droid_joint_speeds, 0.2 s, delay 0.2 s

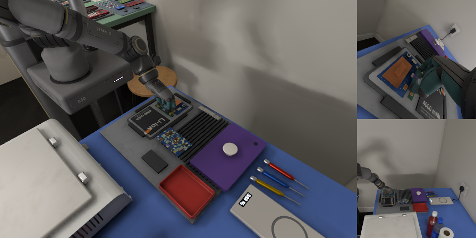R joints 44 53 71 137 -120 57 111, 416 125 12, 0 0 -100, 100 -4 0, 2, tips 14 28 89, 16 48 90, 6 37 55. Torso joints 475. Base. Camera 807 -229 501, -48 51 -71, 75 67 -3

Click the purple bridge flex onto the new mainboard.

[0.05, -0.06, 0.08, 0.01, 0.09, -0.02, -0.05, 1.00, -0.005, -0.006, 0.003, 0.000, 0.000, 0.000, 0.000, 0.000, 0.000, 0.001, 0.000, 0.000, 0.00]
